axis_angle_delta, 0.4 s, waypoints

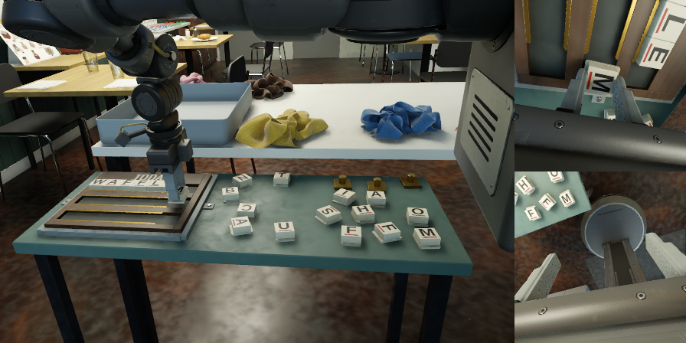R 315 42 331, 0 0 -100, 0 -100 0, 110. L 390 643 53, 12 1 -99, 99 11 12, 33. Base. Camera -294 274 437, 87 24 -42, 25 -97 -5

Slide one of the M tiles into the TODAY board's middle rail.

right position: 0.0 0.0 0.0
left position: -0.2 0.0 -1.2; rotation: 0.02 1.00 0.05 0.8; gripper: 2.3
base: 0.0 0.0 0.0
